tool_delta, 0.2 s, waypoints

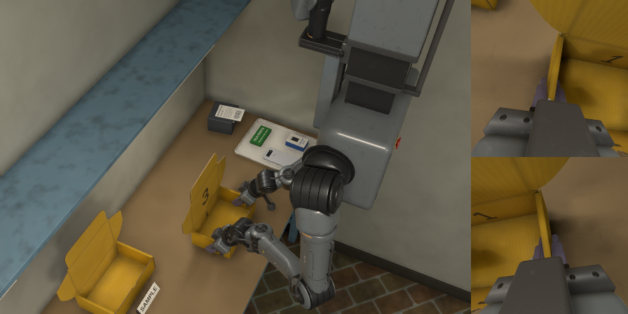R 33 1577 1199, -50 84 23, 41 0 91, 13. L -59 1576 994, -51 83 23, 41 0 91, 13. Base. Camera 1603, 1 74 67, 100 -2 0

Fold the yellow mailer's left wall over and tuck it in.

R500500500500500500491 L500501500500502500490 B500500500
